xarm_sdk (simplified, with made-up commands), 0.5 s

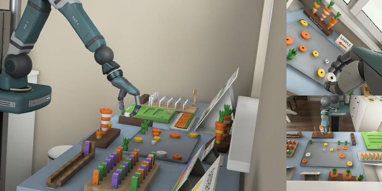R 565 -56 113, 1 0 -100, 99 -14 1, 21, tips 15 28 124, 23 64 125, 7 65 125. Base. Camera 1016 -1806 515, -22 96 -18, 97 24 10
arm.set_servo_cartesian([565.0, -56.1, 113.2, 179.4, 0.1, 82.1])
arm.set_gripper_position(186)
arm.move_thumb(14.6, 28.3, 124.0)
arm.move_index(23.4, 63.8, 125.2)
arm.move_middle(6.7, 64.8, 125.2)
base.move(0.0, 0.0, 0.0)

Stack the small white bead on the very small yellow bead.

arm.set_servo_cartesian([487.0, -32.3, 129.2, 180.3, 0.1, 83.6])
arm.set_gripper_position(55)
arm.move_thumb(15.2, 39.3, 121.3)
arm.move_index(22.6, 58.8, 123.9)
arm.move_middle(6.4, 58.7, 122.7)
